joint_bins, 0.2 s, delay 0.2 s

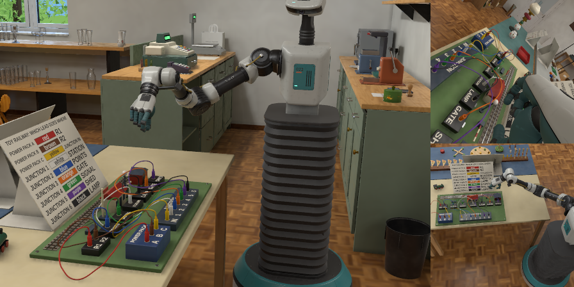R joints 38 51 85 51 -75 -10, 570 -535 975, 15 -6 -99, 99 9 14, 21, tips 16 22 106, 17 72 108, 7 43 74, -10 41 66, -21 39 59. Torso joints 294. Base. Camera 2238 28 1416, -95 -18 -26, -19 98 2

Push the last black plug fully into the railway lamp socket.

128 140 119 153 127 144 63 128 128 128 128 128 128 128 128 128 128 128 128 128 128 128 128 128 128 128
